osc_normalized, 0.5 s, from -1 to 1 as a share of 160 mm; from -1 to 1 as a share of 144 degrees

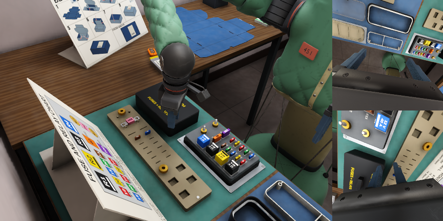R 695 -126 96, -1 0 -100, 83 56 0, 31. L 616 282 279, 0 0 -100, 0 -100 0, 110. Camera 1098 323 686, -47 -57 -68, -79 61 3

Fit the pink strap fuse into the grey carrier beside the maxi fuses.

[0.317, -0.588, -0.118, 0.002, 0.000, 0.265, 0.44, -0.001, 0.000, 0.001, 0.000, 0.000, 0.000, -1.00]
